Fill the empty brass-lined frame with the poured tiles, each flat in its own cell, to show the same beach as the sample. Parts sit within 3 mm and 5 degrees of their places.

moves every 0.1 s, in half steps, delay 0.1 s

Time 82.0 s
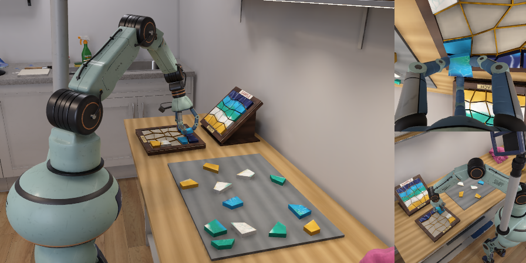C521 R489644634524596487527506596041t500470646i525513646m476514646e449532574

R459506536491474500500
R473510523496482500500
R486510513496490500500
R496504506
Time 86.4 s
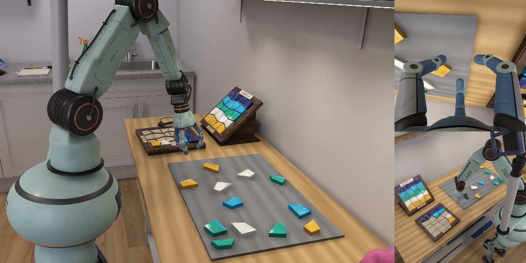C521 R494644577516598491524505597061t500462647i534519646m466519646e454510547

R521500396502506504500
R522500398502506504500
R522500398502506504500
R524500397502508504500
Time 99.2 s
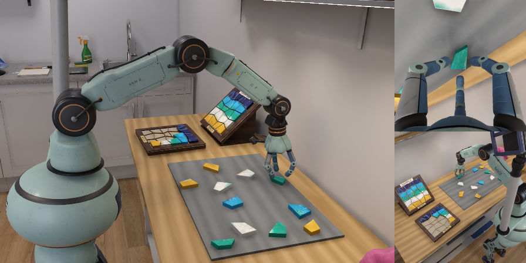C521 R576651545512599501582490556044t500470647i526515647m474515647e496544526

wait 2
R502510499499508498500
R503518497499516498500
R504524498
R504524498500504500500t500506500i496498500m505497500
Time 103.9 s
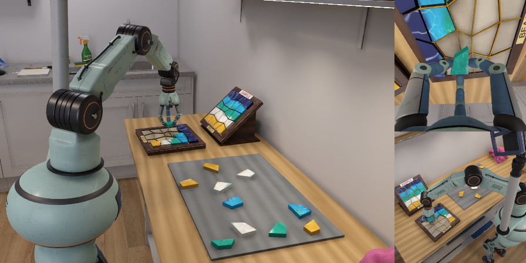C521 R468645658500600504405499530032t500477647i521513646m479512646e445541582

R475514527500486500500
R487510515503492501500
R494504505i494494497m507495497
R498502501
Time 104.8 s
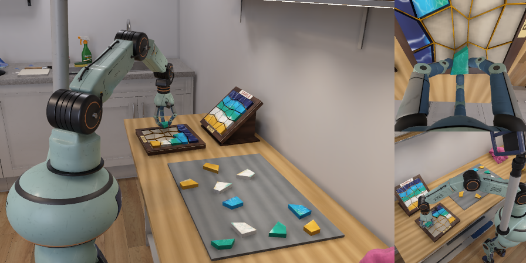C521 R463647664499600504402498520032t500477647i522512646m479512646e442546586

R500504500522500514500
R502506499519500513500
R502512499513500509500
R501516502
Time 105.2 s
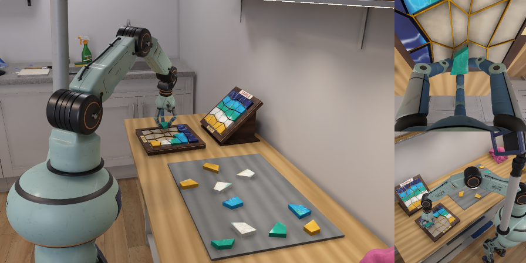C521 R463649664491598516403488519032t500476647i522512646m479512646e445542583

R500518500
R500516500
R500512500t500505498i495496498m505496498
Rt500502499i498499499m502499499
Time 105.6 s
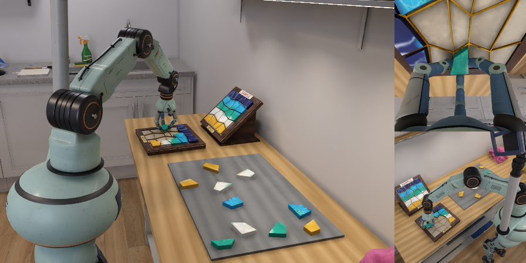C521 R463652664490598518403487519032t500476647i522512646m479512646e446544583

Rt500499500i501501500m499501500
R500502500t500497500i503502500m497502500
Rt500496500i504502500m496502500
R500500500
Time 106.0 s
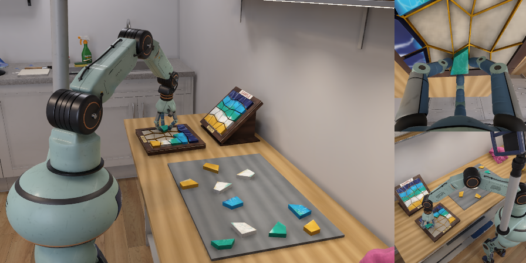C521 R463653664490598518403487519037t500474647i524514646m478513647e446544583

Rt500497500i501500500
hold
Rt500499500
hold
Ri500501500
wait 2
R500486500
R501470497
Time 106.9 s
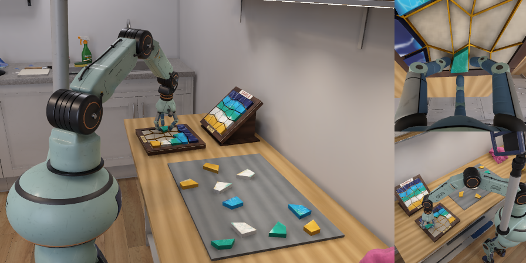C521 R463653664490598518403487519043t500470647i525515646m475514647e446544583

R505464487500502500500
R512466473498506501500t500495500i505503500m495503500
R521476453496512502500
R530486436496516502500i504502500
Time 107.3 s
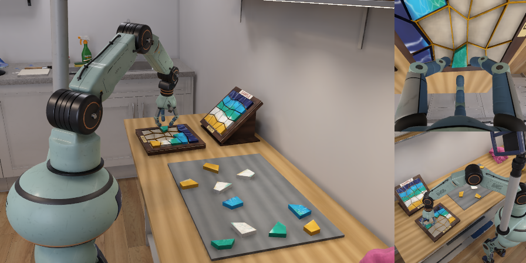C521 R464646661490598518403487521045t500469647i526516646m474515647e446538580

R537494422496518502500t500498500
R542498409495520502500m499501500
R544500403493522503500
R545502405492522501500
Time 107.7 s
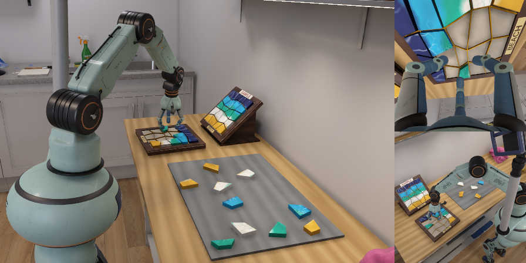C521 R471644644491598517407486534054t500465647i530518647m470517647e450528571

R544502408494522501500
R541500407494522501500
R543500406494522501500
R543500406494522501500
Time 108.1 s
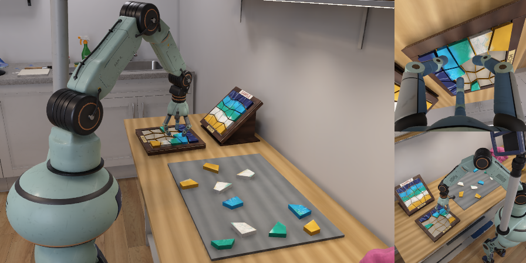C521 R481644623493599514415486550054t500465647i530518647m470518647e454520561

R543500406494522501500
R543500406494522501500
R544500408494522501500
R544500408494522501500
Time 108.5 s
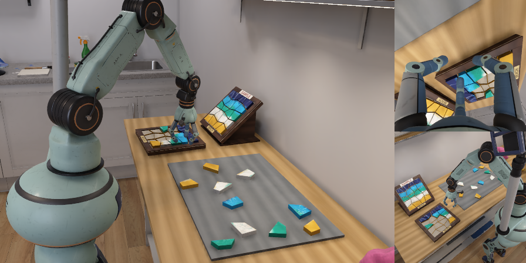C521 R490644602494599512425488565054t500465647i530518647m470518647e459515551

R543500406494522501500
R543500406494522501500
R542500404494522501500
R545500405496522500500
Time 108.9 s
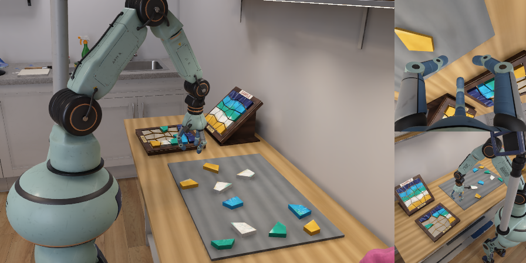C521 R499644581495599509437490577054t500465647i530518647m470518647e463512541

R545500405495522498500
R543502406493522499500
R544500408496522500500
R544500408496522500500
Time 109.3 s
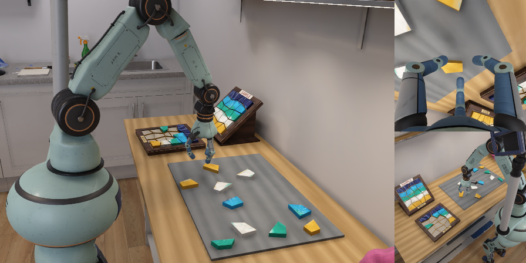C521 R509644560496600507451492587054t500465647i530518647m470518647e467510531

R543500406495522498500
R543500406495522498500
R543500406495522498500
R545502405495522498500
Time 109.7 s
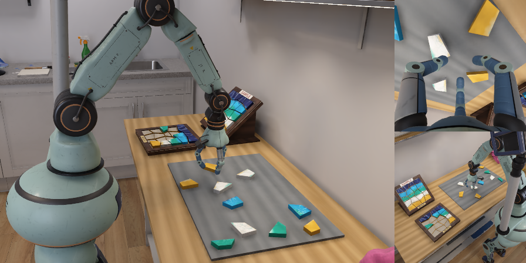C521 R518644539498600505466494594054t500465647i530518647m470518647e471510521

R544506408495522498500
R540512409495522498500
R537518417495520498500
R532522431496516500500
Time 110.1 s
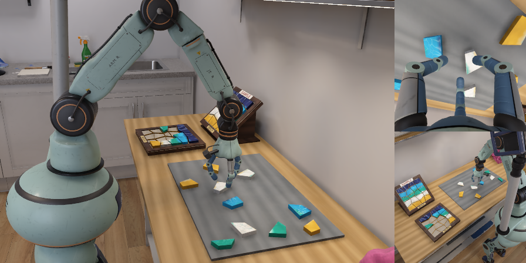C521 R527645518499600502482498598054t500465647i530518647m470518647e475513512

R524520452497512499500
R516518468497508499500
R507510481497504499500
R503504492499502498500
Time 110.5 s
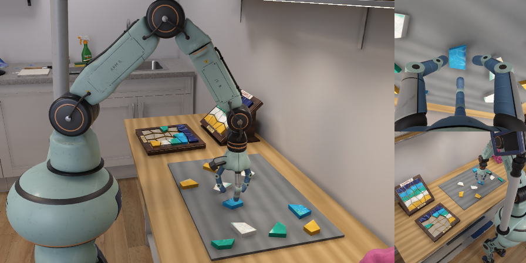C521 R532650506499600501492499600054t500465647i530518647m470518647e480517507

hold
hold
hold
R500510500
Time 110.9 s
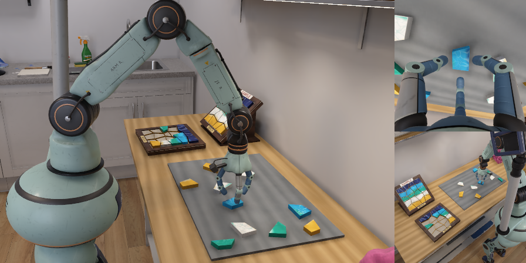C521 R533650505500600500493500600054t500465647i530518647m470518647e481517506

R497520499499502498500
R499526498
R500524500t500505500i496497500m504497500
R500518500
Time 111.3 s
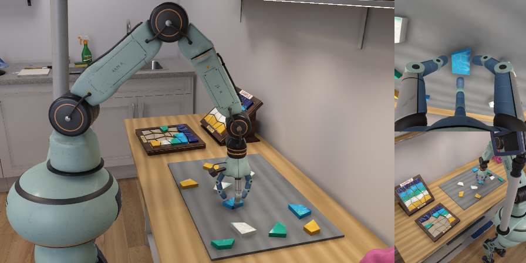C521 R532655505501600500494500600054t500465647i530518647m470518647e482519506

R500510500t500506500i496498500m505497500
Rt500505500i496498500m505498500
Rt500501500i499500500m501500500
Rt500504498i495497498m505497498
Ri494496498m506496498
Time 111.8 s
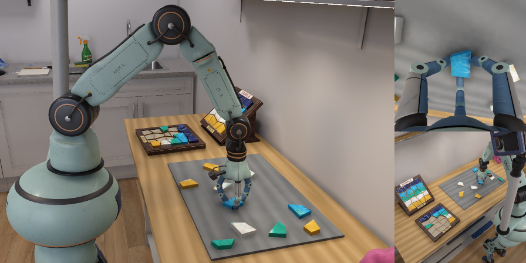C521 R533657505501600500494500600044t500471647i526515647m474515647e484521506

R500498500t500505498i494496498m507496498
R500486500m505497498
R499472503m504498499
R495464513502504499500i494495498
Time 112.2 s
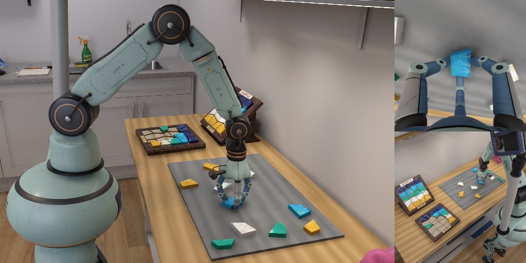C521 R533655505501600500494500600041t500471646i526515646m476513646e483520506

R488466527502510499500
R481466550503518501500
R472470570505526502500
R465476588505534502500
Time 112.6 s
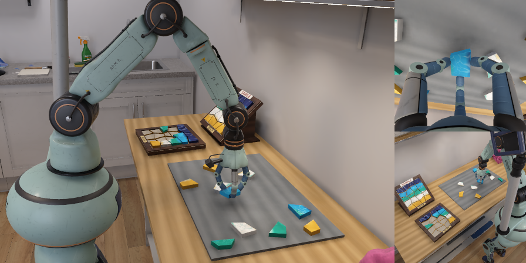C521 R530648511501600501501499600041t500471646i525515646m476513646e478515509

R463482598505536502500
R460490601506538504500
R461498599507538506500
R462500601507538506500
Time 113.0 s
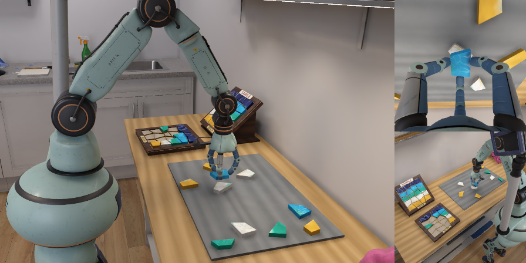C521 R522644532501600504528496596041t500471646i525515646m476513646e472511518

R461500603506538504500
R460500601506538504500
R460500601509538505500
R461500603509538505500
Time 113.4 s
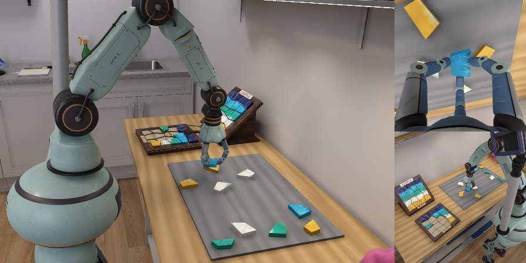C521 R514644554500600508554494584041t500471646i525515646m476513646e468510528

R460500601507538506500
R460500601506538508500i495494498m504499499
R460502601506538508500
R463500602508538507500
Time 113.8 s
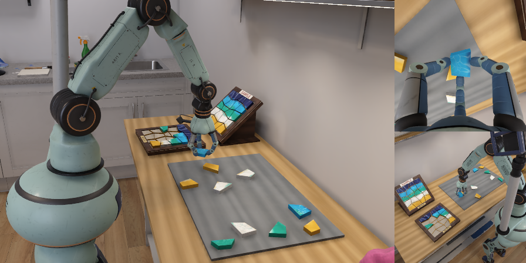C521 R505644577498599512577493564041t500471646i526515646m476514646e465512538

R462500601508538507500
R460500601506538508500
R461500603506536508500
R461500603506536508500
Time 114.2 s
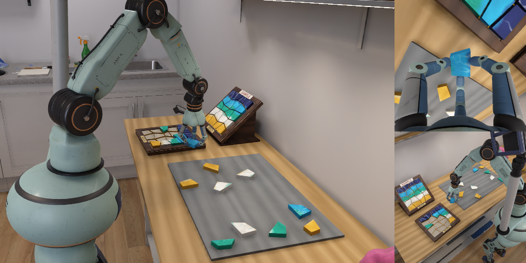C521 R497644599497599516592496539041t500471646i526514646m477514646e461515548

R461500603507538510500
R460500601507538510500
R462500601507538510500
R462500601507536510500i494496498m502498499
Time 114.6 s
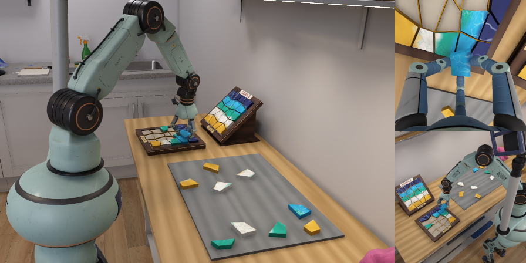C521 R489644622496598521599502511041t500471646i526514646m477514646e457520558

R462500601505536511500
R461500603505538511500
R461502599505536511500
R465502588505532511500
